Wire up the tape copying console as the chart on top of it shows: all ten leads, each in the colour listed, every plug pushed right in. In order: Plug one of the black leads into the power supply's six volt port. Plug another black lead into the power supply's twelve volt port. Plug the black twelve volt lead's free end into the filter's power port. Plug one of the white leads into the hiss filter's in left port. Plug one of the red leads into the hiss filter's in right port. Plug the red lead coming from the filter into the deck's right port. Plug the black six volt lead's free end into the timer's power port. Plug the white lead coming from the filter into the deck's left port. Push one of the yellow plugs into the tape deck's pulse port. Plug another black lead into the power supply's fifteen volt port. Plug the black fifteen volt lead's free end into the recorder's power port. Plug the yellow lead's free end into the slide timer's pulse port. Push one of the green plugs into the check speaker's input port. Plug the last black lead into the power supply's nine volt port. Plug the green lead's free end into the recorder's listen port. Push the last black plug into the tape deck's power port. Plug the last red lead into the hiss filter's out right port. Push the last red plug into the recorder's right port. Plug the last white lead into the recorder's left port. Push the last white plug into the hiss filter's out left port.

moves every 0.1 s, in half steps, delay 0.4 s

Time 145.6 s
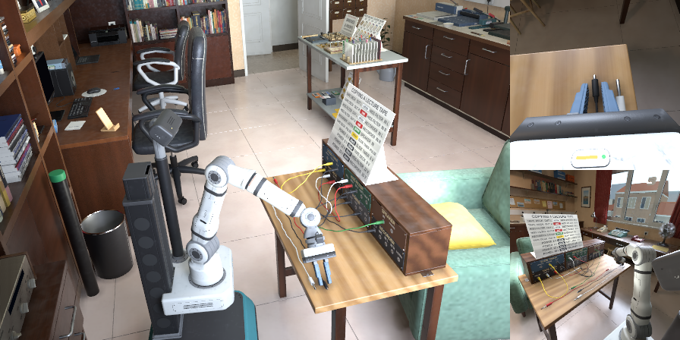C528 R543778554516577438403500476021e454697625

hold
hold
hold
hold
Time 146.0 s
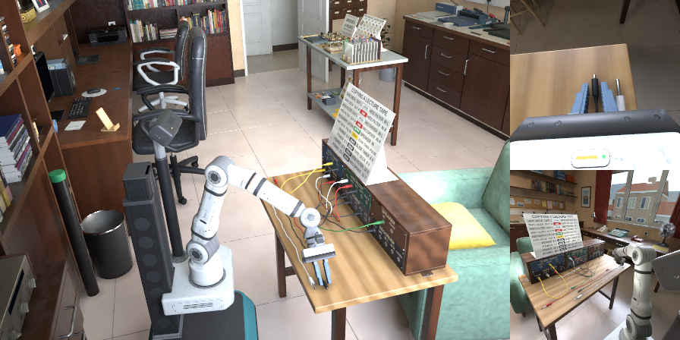C528 R542778554516577438403500476015e454697625

hold
R501476502
R505450506500496500500
R513430525500484500500
R523428546500472500500
R531438563500464500500
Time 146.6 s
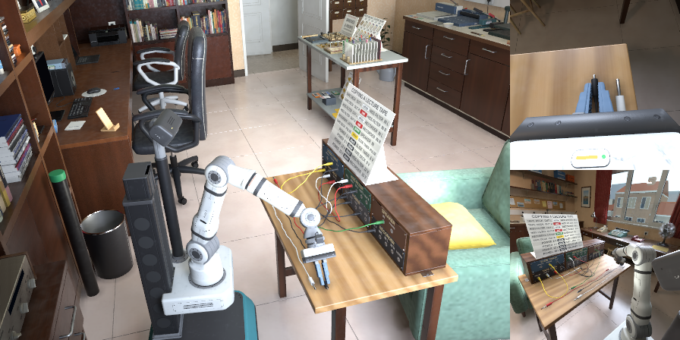C528 R542777554516577438403500476010e454697625

R534458566500462500500
R533478569500460500500
R530492568500460500500
R529498570500460500500
